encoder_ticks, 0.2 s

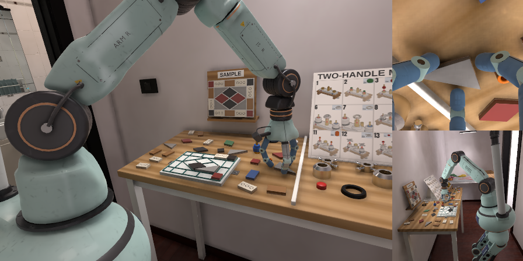R joints 38 38 95 7 40 -67, 406 -330 18, 1 -1 -100, 91 41 0, 44, tips 0 -30 147, 26 15 146, -26 15 146. Torso joints 275. Base. Camera -230 -426 348, 81 49 -30, 49 -87 -11
2476,2485,3133,2132,2500,1280,44,0,-30,147,26,15,146,-26,15,146,275,0,0,2048

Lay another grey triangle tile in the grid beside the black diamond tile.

2476,2488,3134,2133,2495,1279,44,0,-30,147,26,15,146,-26,15,146,275,0,0,2048
